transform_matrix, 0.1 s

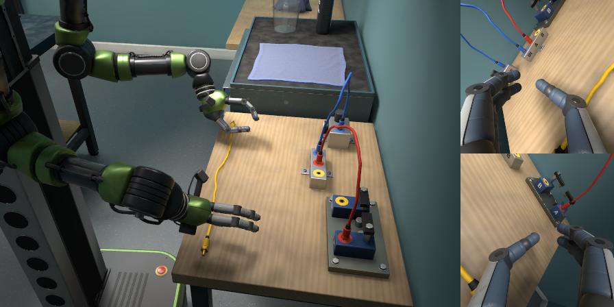R 479 -237 70, 88 16 -45, 46 -53 71, 28, tips 0 -5 144, 12 40 147, -12 40 147. L 479 144 63, 83 -42 -35, -53 -42 -74, 23, tips 0 6 144, 12 -35 147, -12 -33 147. Base. Camera 491 -807 688, -5 79 -61, 100 6 -1
right matrix: 0.123 0.463 0.878 0.479 0.834 -0.527 0.161 -0.237 0.537 0.713 -0.451 0.070; gripper: 0.028; thumb: 0.000 -0.005 0.144; index: 0.012 0.040 0.147; middle: -0.012 0.040 0.147
left matrix: -0.166 -0.527 0.833 0.479 -0.803 -0.418 -0.424 0.144 0.573 -0.739 -0.354 0.063; gripper: 0.023; thumb: 0.000 0.006 0.144; index: 0.012 -0.035 0.147; middle: -0.012 -0.033 0.147
base: 0.000 0.000 0.000

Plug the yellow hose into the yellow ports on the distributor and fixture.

right matrix: 0.122 0.573 0.810 0.456 0.914 -0.384 0.134 -0.241 0.387 0.724 -0.570 0.067; gripper: 0.027; index: 0.012 0.040 0.146
left matrix: -0.150 -0.607 0.781 0.464 -0.891 -0.258 -0.372 0.164 0.428 -0.752 -0.502 0.062
